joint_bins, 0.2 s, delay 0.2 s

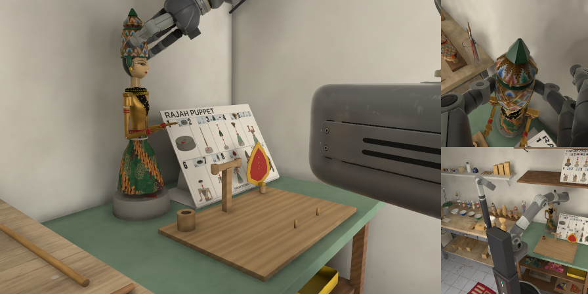R joints 24 43 21 73 31 69 -29, 806 83 445, 36 77 -53, 90 -43 0, 52, tips 0 -39 175, 30 95 176, 0 36 178, -30 95 176. Torso joints 825. Base. Camera -54 386 347, 83 -53 -19, -54 -84 0

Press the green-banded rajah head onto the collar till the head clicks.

128 128 128 128 128 128 128 113 128 122 128 128 135 124 128 134 128 128 135 125 128 128 128 128
